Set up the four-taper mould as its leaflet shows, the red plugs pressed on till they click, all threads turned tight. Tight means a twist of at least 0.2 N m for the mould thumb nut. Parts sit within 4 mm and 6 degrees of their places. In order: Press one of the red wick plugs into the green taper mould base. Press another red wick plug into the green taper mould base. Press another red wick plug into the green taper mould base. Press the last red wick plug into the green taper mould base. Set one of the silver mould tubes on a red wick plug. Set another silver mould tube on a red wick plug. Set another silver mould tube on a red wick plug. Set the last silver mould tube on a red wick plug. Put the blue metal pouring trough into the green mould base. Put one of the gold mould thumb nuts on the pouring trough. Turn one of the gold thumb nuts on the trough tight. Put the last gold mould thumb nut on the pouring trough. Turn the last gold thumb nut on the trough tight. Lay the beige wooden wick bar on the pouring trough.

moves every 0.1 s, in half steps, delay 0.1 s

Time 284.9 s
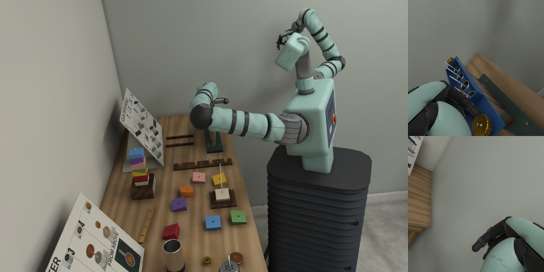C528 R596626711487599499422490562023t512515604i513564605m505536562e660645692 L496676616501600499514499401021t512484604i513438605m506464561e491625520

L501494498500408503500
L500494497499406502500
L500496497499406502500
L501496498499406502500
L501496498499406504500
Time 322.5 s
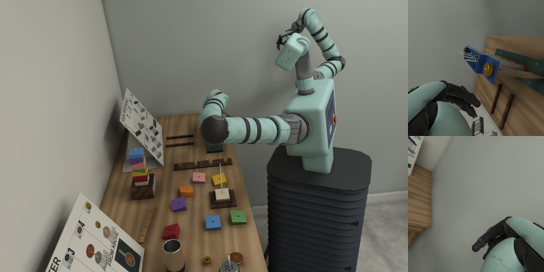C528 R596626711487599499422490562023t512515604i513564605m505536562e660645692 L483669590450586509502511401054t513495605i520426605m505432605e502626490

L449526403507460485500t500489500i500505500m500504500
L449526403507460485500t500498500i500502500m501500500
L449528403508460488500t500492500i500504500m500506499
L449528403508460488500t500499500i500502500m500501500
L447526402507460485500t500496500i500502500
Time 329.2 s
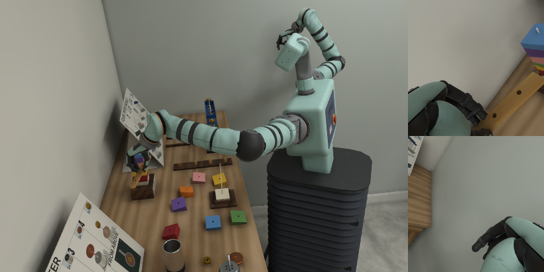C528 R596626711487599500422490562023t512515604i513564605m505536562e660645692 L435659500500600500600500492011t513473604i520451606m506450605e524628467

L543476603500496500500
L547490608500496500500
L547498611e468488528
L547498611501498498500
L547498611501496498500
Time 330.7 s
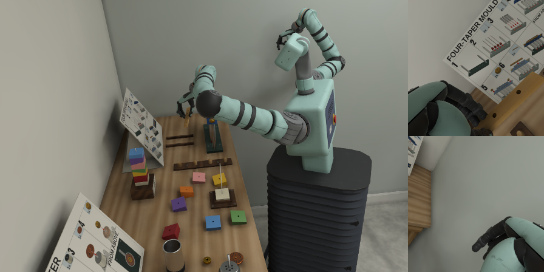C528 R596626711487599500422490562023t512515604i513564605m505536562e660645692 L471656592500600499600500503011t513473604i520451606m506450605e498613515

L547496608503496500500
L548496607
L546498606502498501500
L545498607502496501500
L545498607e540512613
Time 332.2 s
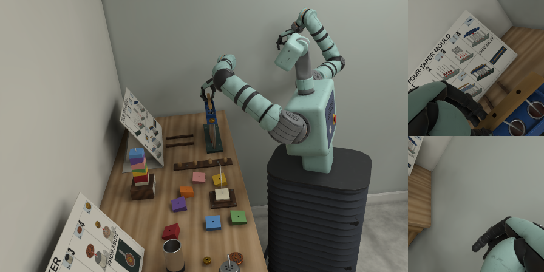C528 R596626711487599499422490562023t512515604i513564605m505536562e660645692 L493663648500600500600500509011t513473604i520451606m506450605e513615575

L501498496502500501500
L501502493503500503500
L502506494
L503506497
L501506498
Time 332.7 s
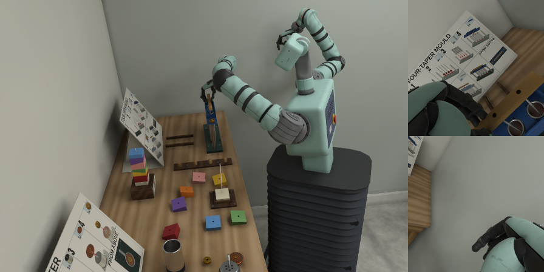C528 R596626711487599499422490562023t512515604i513564605m505536562e660645692 L493664648499600501600501509011t513473604i520451606m506450605e512615574

L501508498
L501508496
L501508496
L501508496
L503508497
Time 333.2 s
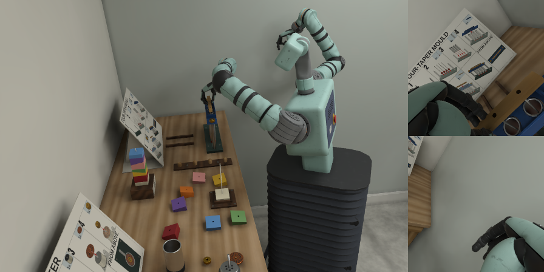C528 R596626711487599499422490562023t512515604i513564605m505536562e660645692 L493667648499600501600501509011t513473604i520451606m506450605e511616574

L503508497
L501508496
L500508497
L500508497
L501508496
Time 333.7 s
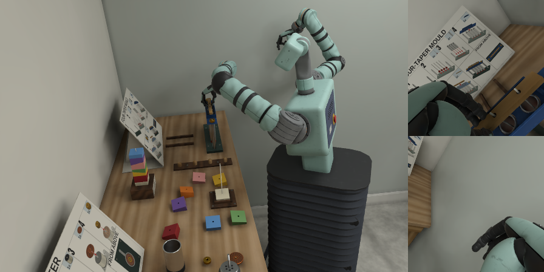C528 R596626711487599499422490562023t512515604i513564605m505536562e660645692 L493670648499600501600501509011t513473604i520451606m506450605e511617575

L501506496
hold
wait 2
Lt502487496i499507498m499506498
L500496497t500498500i500501500m500501500
Lt500501500i500499500m500499500
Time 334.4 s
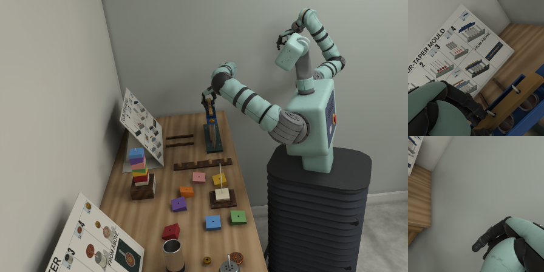C528 R596626711487599499422490562023t512515604i513564605m505536562e660645692 L493672648499600501600501509011t513474604i521450606m506450605e510618575

Lt500501500i500499500m500498500
L503498497t500501500i500498500m500498500
Lt500502500i500497500m500497500
Lt500507499i500490499m500493499
L501492496i499491499m500492499
L500476497t500504500m500494500
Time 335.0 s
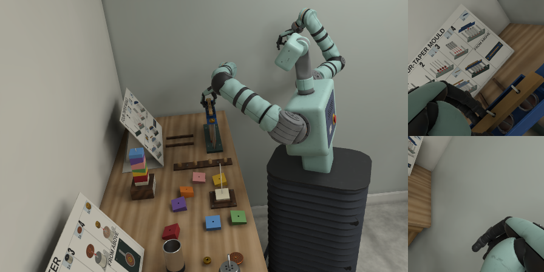C528 R596626711487599499422490562023t512515604i513564605m505536562e660645692 L493672648499600501600501509024t513479604i521443606m506444605e511618575

L503456497
L507442495
L512436492
L523432485
L535432480i500501500
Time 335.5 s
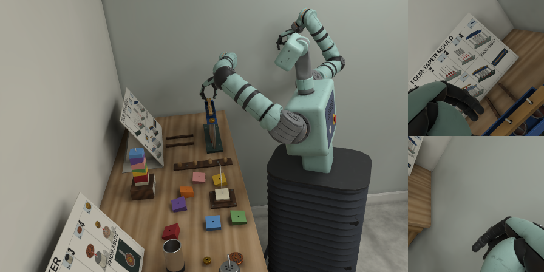C528 R596626711487599499422490562023t512515604i513564605m505536562e660645692 L495659647499600501600501509031t513482605i520439605m506439605e513612574

L537440479
L531454482
L519472490
L507488495
hold
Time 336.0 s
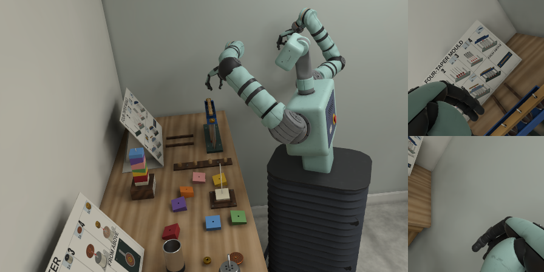C528 R596626711487599499422490562023t512515604i513564605m505536562e660645692 L502647644499600501600501509030t513482605i520440605m506439605e518603570

hold
L501498496
hold
hold
hold
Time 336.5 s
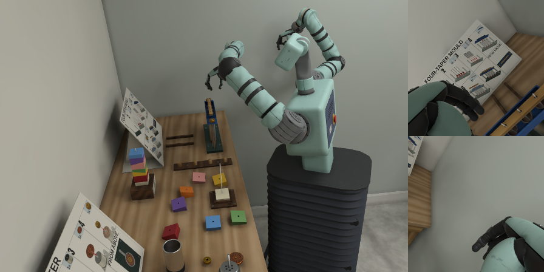C528 R596626711487599499422490562023t512515604i513564605m505536562e660645692 L502647644499600501600501509030t513482605i520440605m506439605e518603570

hold
hold
hold
hold
hold
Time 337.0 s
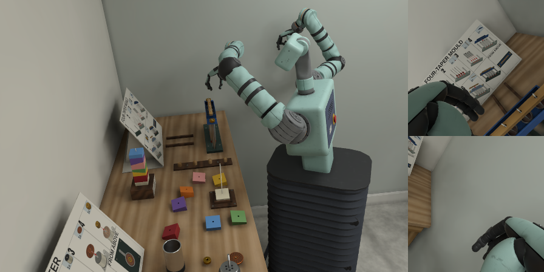C528 R596626711487599499422490562023t512515604i513564605m505536562e660645692 L502647644499600501600501509030t513482605i520440605m506439605e518603570

done
